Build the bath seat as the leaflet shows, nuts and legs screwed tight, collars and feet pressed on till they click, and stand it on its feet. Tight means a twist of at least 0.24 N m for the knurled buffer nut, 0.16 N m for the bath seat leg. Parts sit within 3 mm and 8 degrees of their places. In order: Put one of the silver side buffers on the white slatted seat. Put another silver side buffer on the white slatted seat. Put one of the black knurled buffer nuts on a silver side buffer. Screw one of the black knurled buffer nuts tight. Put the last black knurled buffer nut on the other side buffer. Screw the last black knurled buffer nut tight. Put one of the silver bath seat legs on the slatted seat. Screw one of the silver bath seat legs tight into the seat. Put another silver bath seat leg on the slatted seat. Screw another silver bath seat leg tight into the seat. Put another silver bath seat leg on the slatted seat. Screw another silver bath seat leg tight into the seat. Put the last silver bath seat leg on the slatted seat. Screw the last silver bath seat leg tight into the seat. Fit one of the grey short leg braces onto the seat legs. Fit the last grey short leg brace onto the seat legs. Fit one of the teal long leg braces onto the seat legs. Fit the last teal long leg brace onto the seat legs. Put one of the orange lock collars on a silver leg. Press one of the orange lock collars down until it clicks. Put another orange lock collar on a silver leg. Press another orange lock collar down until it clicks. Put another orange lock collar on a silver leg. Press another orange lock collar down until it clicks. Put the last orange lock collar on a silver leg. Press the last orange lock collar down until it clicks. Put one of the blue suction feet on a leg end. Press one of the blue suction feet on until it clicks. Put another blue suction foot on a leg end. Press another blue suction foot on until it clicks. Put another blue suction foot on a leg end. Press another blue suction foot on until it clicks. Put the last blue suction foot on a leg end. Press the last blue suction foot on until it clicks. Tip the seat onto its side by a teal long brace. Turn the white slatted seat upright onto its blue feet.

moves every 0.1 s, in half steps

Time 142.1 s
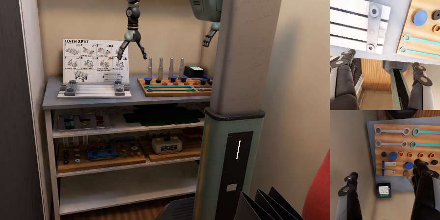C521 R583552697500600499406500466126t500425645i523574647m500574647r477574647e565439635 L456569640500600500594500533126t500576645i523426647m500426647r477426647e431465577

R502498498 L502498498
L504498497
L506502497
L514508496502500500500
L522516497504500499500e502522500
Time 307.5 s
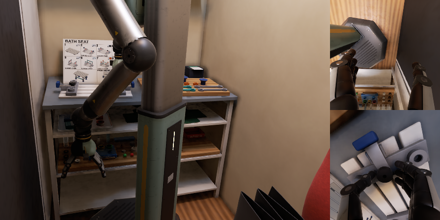C521 R436611647500600500494500400045t500468645i523531646m500531647r477530647e500505664 L428658481499600498404498471126t500576645i523426647m500426647r477426647e481534450

R500498498500386498500
R498498498500384498500
R497498496498384500500
R499498496498384500500
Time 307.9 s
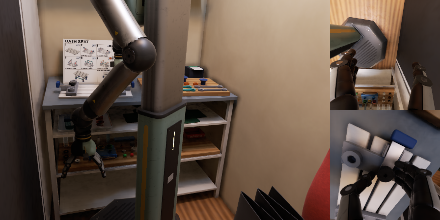C521 R436611647500600500574500432045t500468645i523531646m500531647r477530647e498503665 L428658481499600498404498471126t500576645i523426647m500426647r477426647e481534450

R499498496500388500500e489486506
R499498496500388500500
R499498496500386498500
R501498496500386498500
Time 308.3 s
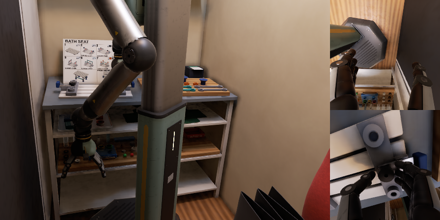C521 R436611647501600500599499512045t500468645i523531646m500531647r477530647e496501666 L428658481499600498404498471126t500576645i523426647m500426647r477426647e481534450

R501498496500386500500
R503498495498386500500
R502498498498384500500
R502498498500388500500
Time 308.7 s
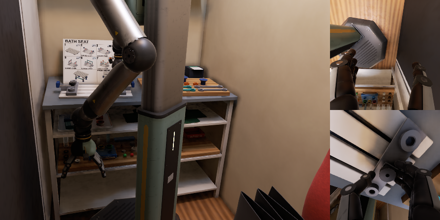C521 R436611647500600500555500584045t500468645i523531646m500531646r477530647e495499667 L428658481499600498404498471126t500576645i523426647m500426647r477426647e481534450

R502498498500398500500e491484505
R502498498500438500500
hold
hold
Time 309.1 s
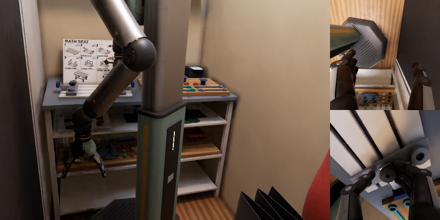C521 R436611647500600500520500598045t500468645i523531646m500531647r477530647e494497667 L428658481499600498404498471126t500576645i523426647m500426647r477426647e481534450

hold
Rm500499500
hold
R501500496
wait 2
Rt500501500r500499500
Rt500504500i500497500m500499500r500496500
Rt500508500i500493500m500499500r500492500
Rt500511500i500490500m500499500r500489500
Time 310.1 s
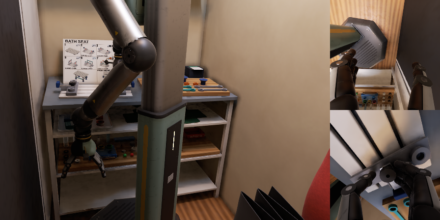C521 R436611647500600500520500598043t500471645i523528646m500531647r477528647e494497667 L428658481499600498404498471126t500576645i523426647m500426647r477426647e481534450

Rt500511500i500489500m500499500r500489500
Rt500501499i500502500m500498500r500501500
Rt500501498i500503499m500496499r500502499
Rt500504497i500503499m500494499r500502499
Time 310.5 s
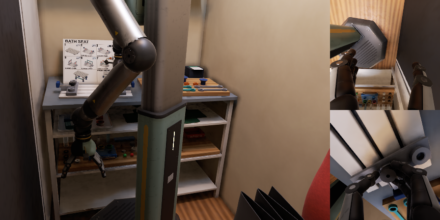C521 R436611647500600500520500598036t500477645i523524646m500531647r477522647e494497667 L428658481499600498404498471126t500576645i523426647m500426647r477426647e481534450

R502498498i500499499r500499499
Rt500508498i500496500m500491499r500496499
Ri500496500r500496499
R500498498500530500500i500496500m500491499
